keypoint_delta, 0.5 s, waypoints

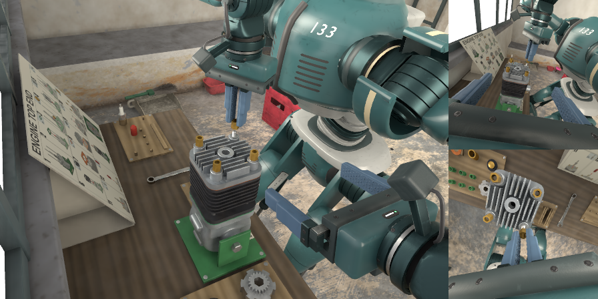R 44 343 518, 1 100 -2, -85 2 52, 12. L 131 293 298, -44 26 86, 89 0 46, 110. Base. Camera 1366, 4 63 78, 100 -6 0

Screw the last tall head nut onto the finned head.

R500516501497501501504500497 L500500500 B500500500
